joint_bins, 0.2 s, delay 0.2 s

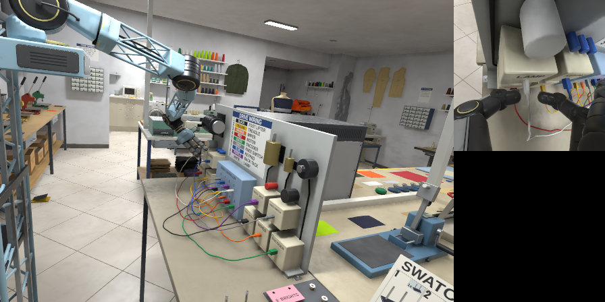R joints -8 102 61 78 51 -89 13, 726 381 163, 54 -41 -73, -18 -91 38, 29, tips 0 -27 158, 30 124 158, 0 25 160, -30 125 157. Torso joints 950. Base. Camera 230 -982 565, 43 87 -24, 90 -41 11

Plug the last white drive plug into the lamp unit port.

128 126 129 131 129 126 129 45 128 128 128 128 128 128 128 128 128 128 128 128 128 128 128 128
